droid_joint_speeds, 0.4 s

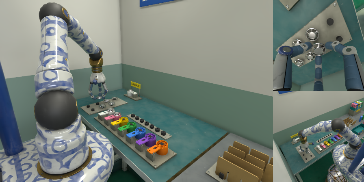R joints -72 35 -30 94 21 55 -80, 379 380 69, 1 1 -100, -40 91 1, 38, tips 0 -27 146, 24 14 146, -23 13 146. Torso joints 457. Base. Camera -41 -468 416, 61 73 -32, 77 -64 -1

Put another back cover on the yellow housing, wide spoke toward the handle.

[-0.07, -0.42, -0.29, 0.62, -0.08, -0.17, 0.39, 0.84, 0.000, 0.003, 0.000, -0.002, 0.000, -0.001, 0.001, 0.000, 0.000, -0.001, 0.000, 0.000, 0.000]
